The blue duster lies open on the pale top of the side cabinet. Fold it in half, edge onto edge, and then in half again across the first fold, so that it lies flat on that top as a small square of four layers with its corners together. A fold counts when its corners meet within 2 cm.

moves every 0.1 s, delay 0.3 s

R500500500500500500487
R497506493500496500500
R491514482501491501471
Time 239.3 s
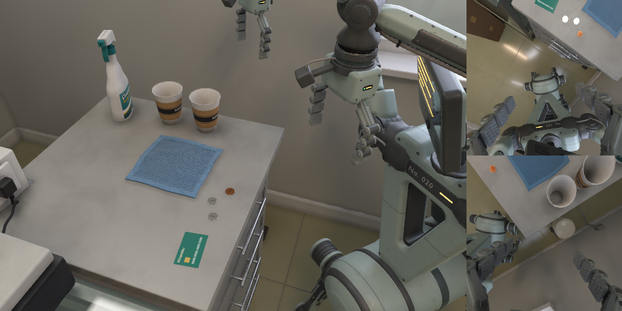C541 R514612491500600500458500591116e586590514 L548608385500600500457500590116e620575349

R486521473501487501500
R484526468501484501460
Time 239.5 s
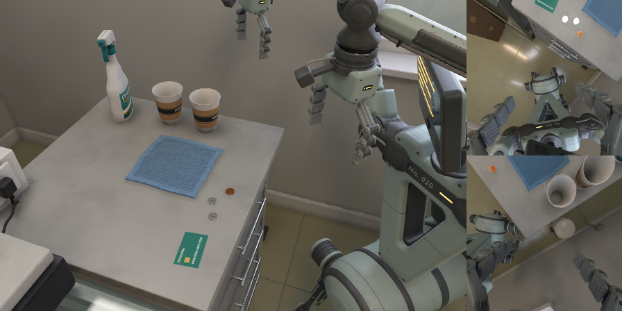C541 R513614489500600500454500589116e586590514 L548608385500600500457500590116e620575349

R483528465501482501460
R482529463500482501460
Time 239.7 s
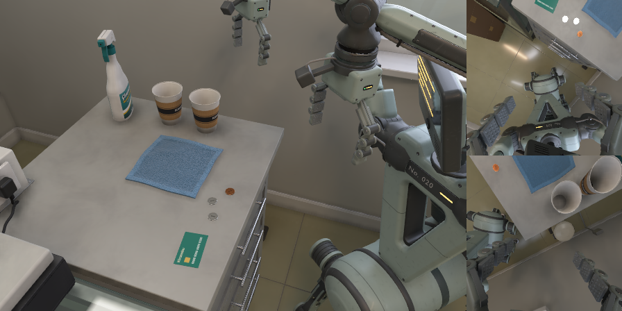C541 R510619482499600501444498583105e583591513 L548608385500600500457500590116e620575349

R481530462500483501471
R481530463500484501471e473507494
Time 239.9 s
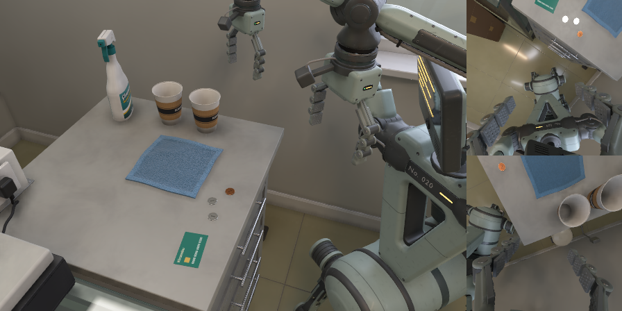C541 R507623477498600502436497577084e579591512 L548608385500600500457500590116e620575349

R482530463500484502500e473508492
R481530463500484502482e476505487
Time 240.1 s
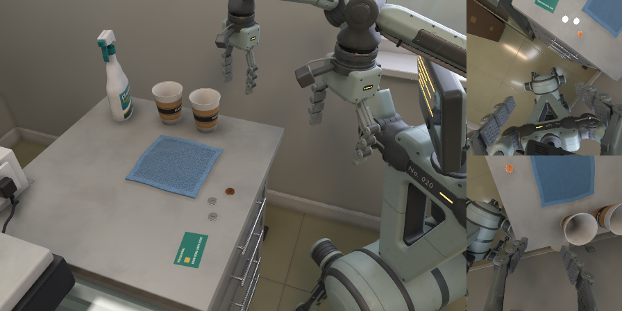C541 R502632466497600503425496566053e574592510 L548608385500600500457500590116e620575349

R482530462500486502500e472507486
R482530462500487501486e470509486
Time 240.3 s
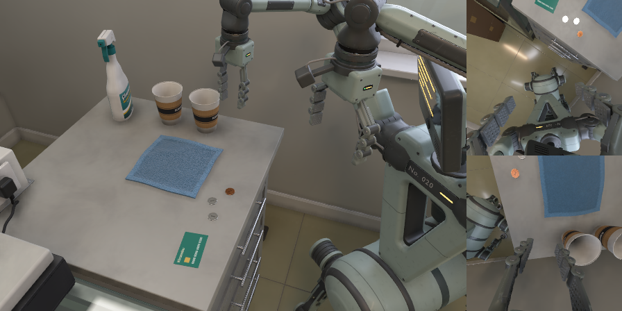C541 R498639458496600503417495556039e568593508 L548608385500600500457500590116e620574349

R481531464500489501500e468513485
R481531463500491501495e468515484
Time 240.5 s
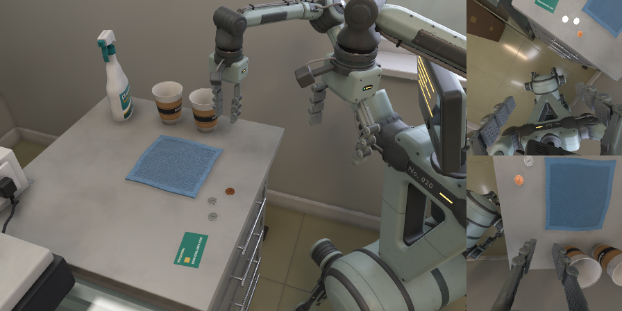C541 R495643452495600503413494549030e562594505 L548608385500600500457500590116e620575349

R483528466499493501500e472513484
R486524472499496501500e476514486
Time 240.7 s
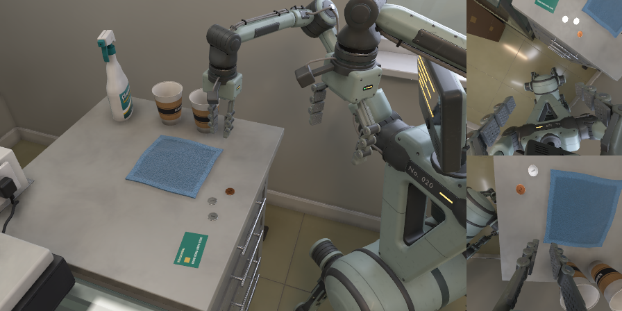C541 R490652442495600503408494540020e555597501 L548608385500600500457500590116e620575349

R490516482499498501500e483512492
R495507492e493507498
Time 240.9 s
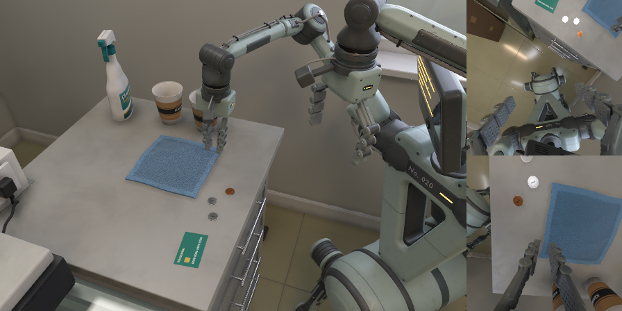C541 R487657436495600503407494536020e548599497 L547608385500600500457500590116e620574349

hold
hold
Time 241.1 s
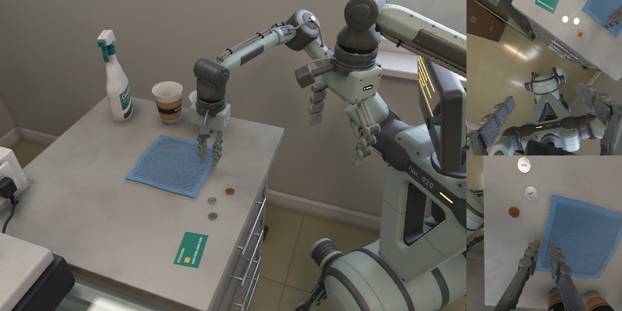C541 R485661432494600503406493534020e544602494 L547608385500600500457500590116e620574349

hold
R501504501500500499500
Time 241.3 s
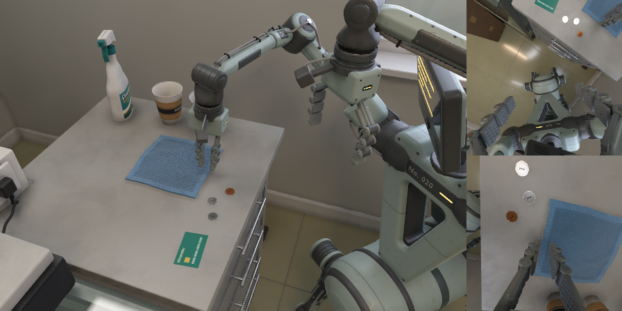C541 R484661431494600503406493534020e544603494 L548608385500600500457500590116e620575349

R501509502499500497500
R501510501
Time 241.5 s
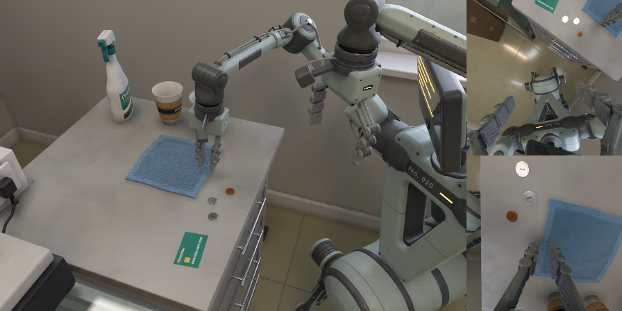C541 R484661431494600502406493534020e544603494 L548608385500600500457500590116e620575349

R500507500
R500503500
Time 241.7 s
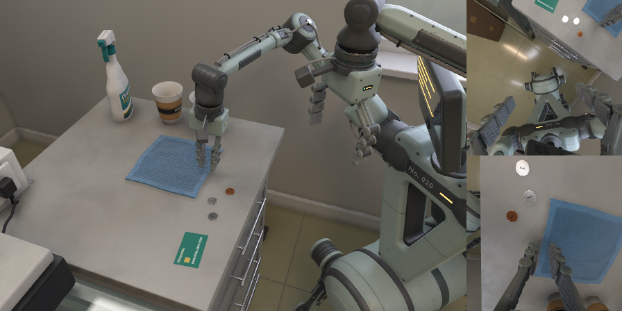C541 R485663432496600501406496534020e543604495 L548608385500600500457500590116e620575349

hold
hold
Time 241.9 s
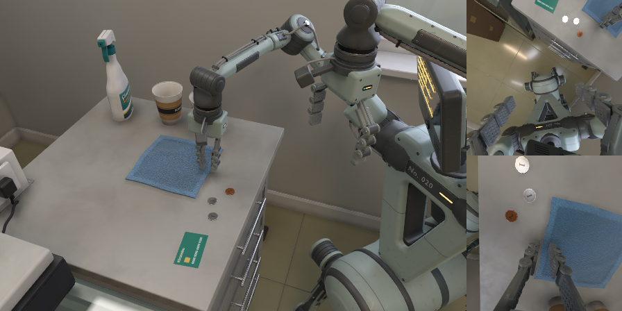C541 R485664432496600501406496534020e543604495 L548608385500600500457500590116e620575349

R501501500500500500480
R501502500
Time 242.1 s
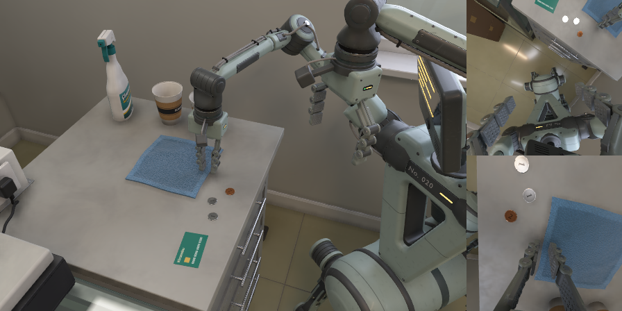C541 R485665432496600501406496534020e543604495 L548608385500600500457500590116e620575349

R500502500
hold
hold
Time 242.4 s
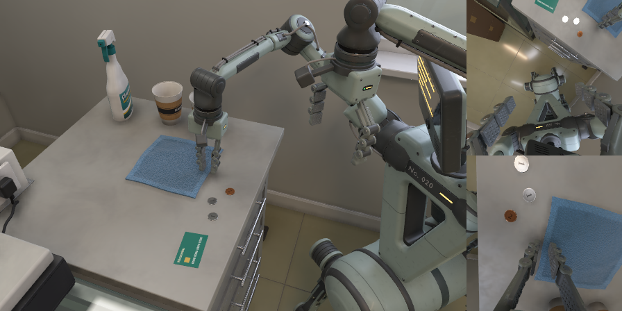C541 R485665432496600501406496534020e543604495 L548608385500600500457500590116e620575349

hold
hold
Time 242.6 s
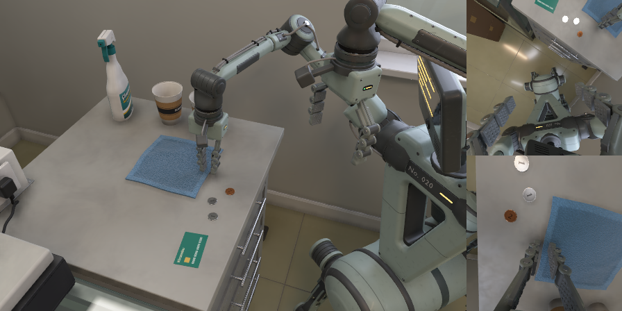C541 R485665432496600501406496534002e543604495 L548608385500600500457500590116e620575349

hold
R500501500500500500520
